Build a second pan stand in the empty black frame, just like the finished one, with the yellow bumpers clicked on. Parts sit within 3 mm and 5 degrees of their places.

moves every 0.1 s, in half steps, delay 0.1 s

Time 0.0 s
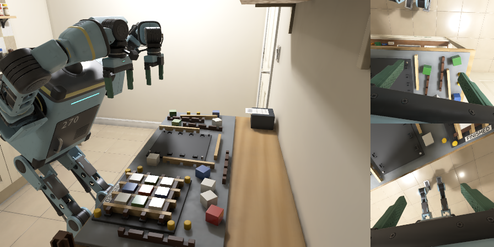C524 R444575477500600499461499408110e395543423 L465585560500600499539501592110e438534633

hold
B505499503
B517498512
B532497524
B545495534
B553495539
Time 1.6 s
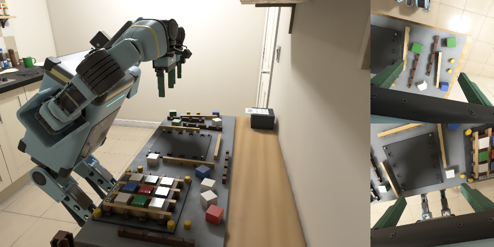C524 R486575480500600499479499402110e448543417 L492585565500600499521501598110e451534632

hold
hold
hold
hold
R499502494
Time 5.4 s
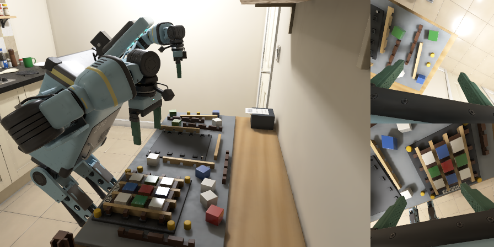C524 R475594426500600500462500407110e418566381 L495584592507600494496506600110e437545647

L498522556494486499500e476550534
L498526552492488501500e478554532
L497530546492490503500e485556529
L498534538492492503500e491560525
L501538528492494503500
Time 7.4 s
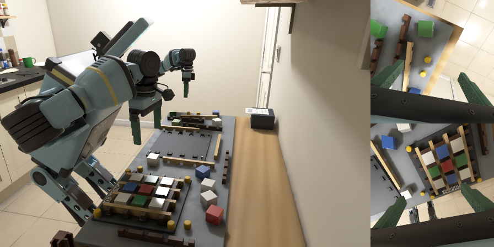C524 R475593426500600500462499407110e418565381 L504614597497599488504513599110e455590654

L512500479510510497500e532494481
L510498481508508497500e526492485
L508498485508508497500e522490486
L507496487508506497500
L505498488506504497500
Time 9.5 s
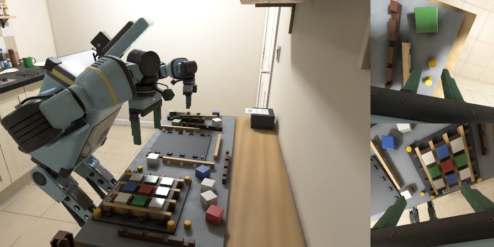C524 R475594426500600500462500407110e418566381 L507629591500600498514502599038e461591651

L502516500
L502534500
L500544502
L500542502
L500532500
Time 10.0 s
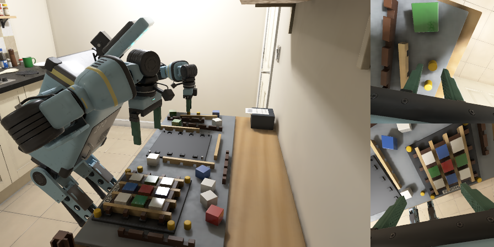C524 R475594426500600500462500407110e418566381 L507635591500600498514502599038e460593651

L500520500
hold
L500502500
hold
L500500500500500502462
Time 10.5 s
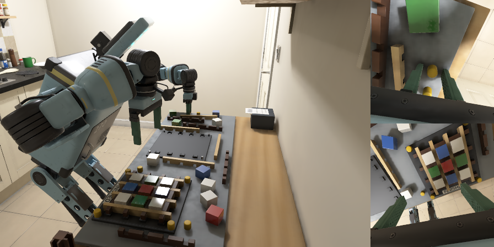C524 R474594426500600500462500407110e418566381 L507639591500600498514502599038e460594652

hold
hold
hold
hold
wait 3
L498486496
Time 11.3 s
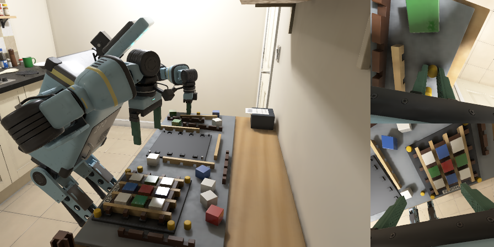C524 R475594426500600500462500407110e418566381 L507639591499600498514502599019e460594651

L493468487
L482452464
L470446440500502500500e539488474
L460456419e552488463
L454472407500502500500e561492452
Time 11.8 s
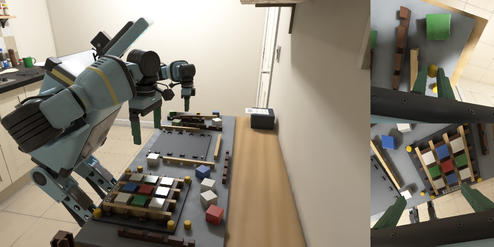C524 R474593426500600500462499407110e418565381 L504630584499600498514502599019e465592648

L450488402500502500500e567494441
L450496400500504500500
L450500400
L450500400500502500500
L452502400500502500500e563482404
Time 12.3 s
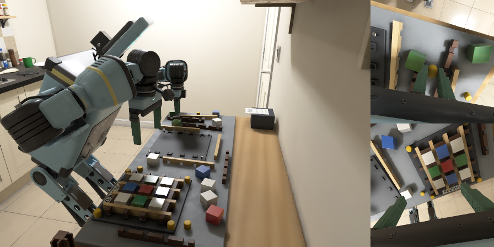C524 R475594426500600500462499407110e418565381 L491626558499600499517501599019e483591632

L452504400e555470403
L457514411498502500500e542482406
L464524426e533504421
L477528451498502500500e519512450
L489524475
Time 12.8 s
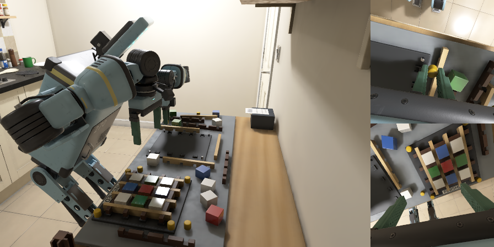C524 R474594425500600500462499407110e418565381 L479629533499600499518501598019e497588607

L495512491
hold
hold
L502500500
hold
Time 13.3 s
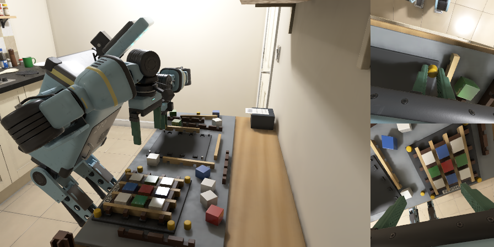C524 R475594426500600500462499407110e418566381 L477633529499600499519501598019e498589603

L502504498
L502506496500500502500
L500508498
L500510500
L500510500
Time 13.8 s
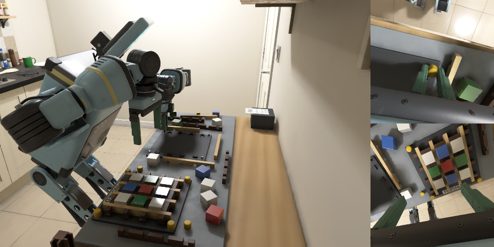C524 R475594426500600500462500407110e418566381 L478634529498600499519502598019e498591603

L500510500
L500512500
L500514500
L500510500
L500510500
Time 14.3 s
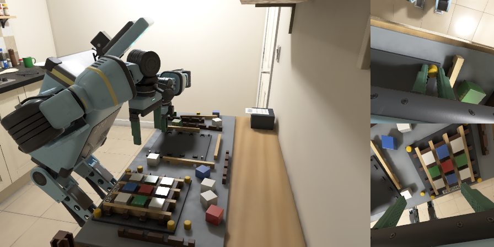C524 R475594426500600500462500407110e418566381 L478637529498600499519502598019e498592603

L500510500
L500514500
L500518500
L502500500
hold
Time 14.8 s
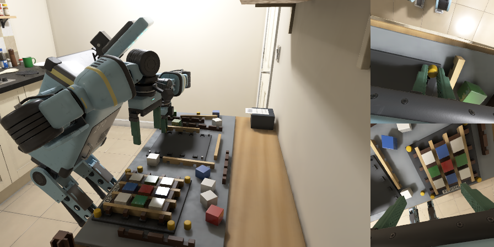C524 R474594426500600500462500407110e418566381 L478637529499600499519502598019e498593603

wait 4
L500498500
L500496500
hold
hold
hold
L500498500500502500510
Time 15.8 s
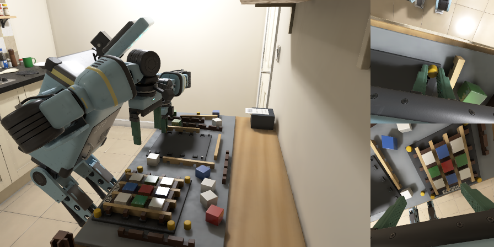C524 R475594426500600500462499407110e418566381 L478637529499600498519502598019e498593603

hold
L500486500
L502472502
L505462509502498500500
L514458520
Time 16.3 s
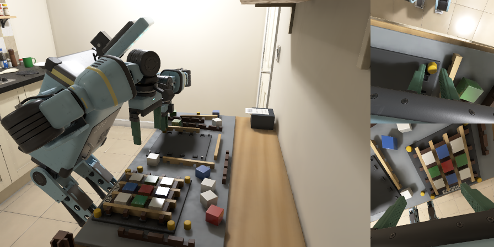C524 R475594426500600500462500407110e418566381 L478633529499600498520502598029e498591603

L532470542
L548486563500498502500
L560496583
L565500591500498500504
L566500594
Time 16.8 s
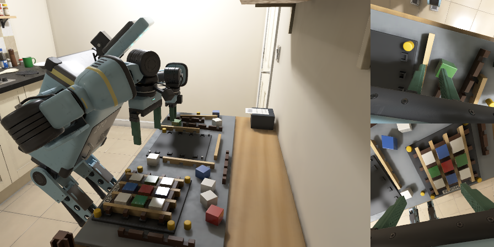C524 R475594426500600500462500407110e418566381 L489628545498600498518502598029e492589618

L569500592500498500505
L569500592e449498563
L568500594502498500500e452496555
L568500594502498498500e457496544
L567500592
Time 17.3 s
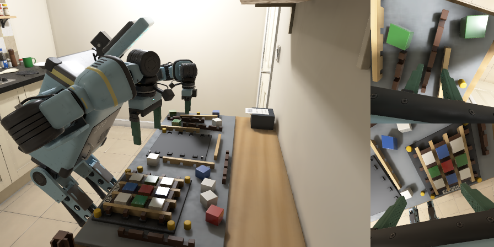C524 R474594426500600500462500407110e418566381 L507628571498600498516502599036e478590638

L562500583500498500500
L553502570500496500503
L537500546
L520500524
L507502509
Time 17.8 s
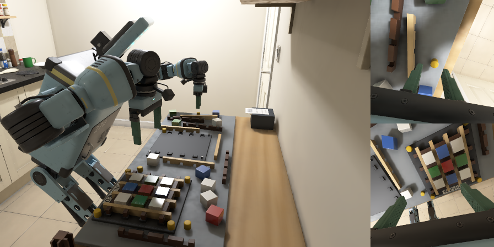C524 R475594426500600500462500407110e418565381 L521628589498600498514502599039e470590644

hold
L500502500
hold
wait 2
L498518500
L498534500
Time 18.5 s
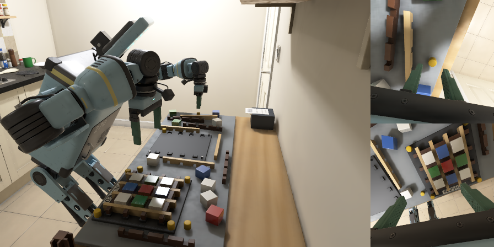C524 R475594426500600500462500407110e418565381 L521629590499600498514502599039e470591645

L498544502
L500544500
L500534500
L500520500
L500508500
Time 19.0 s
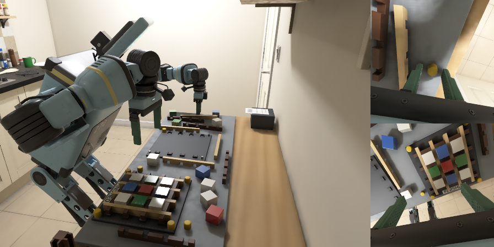C524 R475594426500600500462499407110e418565381 L521639590499600499514501599039e469594645

hold
hold
L500500500500500500461
hold
hold
hold
